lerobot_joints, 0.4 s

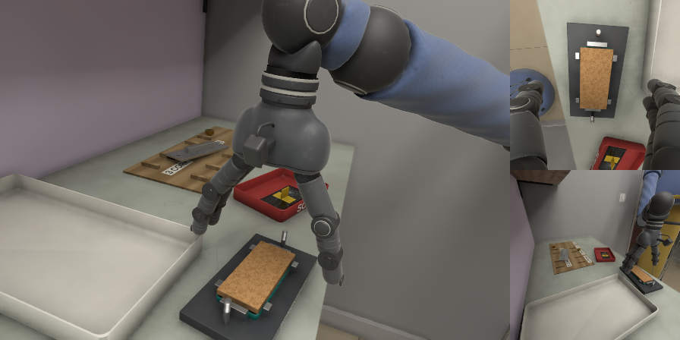R joints 25 -7 -14 82 0 -106 50, 835 -26 79, 1 1 -100, 82 -57 1, 152, tips 0 -91 177, 15 91 178, -15 91 178. Torso joints 931. Base. Camera 919 308 318, -16 -91 -39, -99 13 11
{"j1.pos": 25.1, "j2.pos": -6.7, "j3.pos": -13.8, "j4.pos": 81.6, "j5.pos": -0.2, "j6.pos": -106.4, "j7.pos": 50.4, "grip.pos": 100, "thumb_x.pos": 0.0, "thumb_y.pos": -91.3, "thumb_z.pos": 177.2, "index_x.pos": 15.2, "index_y.pos": 90.6, "index_z.pos": 177.9, "middle_x.pos": -15.2, "middle_y.pos": 90.8, "middle_z.pos": 177.7, "t1.pos": 930.7, "forward.pos": 0.0, "left.pos": 0.0, "turn_left.pos": 0.0}

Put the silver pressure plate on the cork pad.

{"j1.pos": 25.0, "j2.pos": -6.0, "j3.pos": -12.2, "j4.pos": 81.9, "j5.pos": -0.5, "j6.pos": -106.6, "j7.pos": 49.1, "grip.pos": 89, "thumb_x.pos": 0.0, "thumb_y.pos": -80.1, "thumb_z.pos": 175.9, "index_x.pos": 15.2, "index_y.pos": 77.5, "index_z.pos": 178.3, "middle_x.pos": -15.2, "middle_y.pos": 76.6, "middle_z.pos": 178.1, "t1.pos": 930.6, "forward.pos": -0.2, "left.pos": -0.1, "turn_left.pos": 0.0}
